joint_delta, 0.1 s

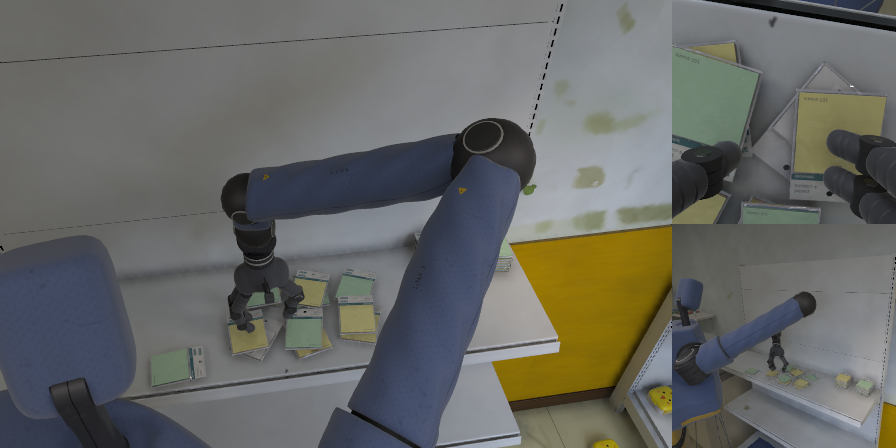R joints 115 10 -109 118 -66 15 72, 577 99 60, 0 -1 -100, -57 82 -1, 63, tips 0 -44 176, 15 42 178, -15 42 178. Torso joints 879. Base. Camera -138 -337 1082, 69 27 -67, 35 -94 -1

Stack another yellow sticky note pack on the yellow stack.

R491471516510499491537501t500500500i500500500m500500500 B500500500
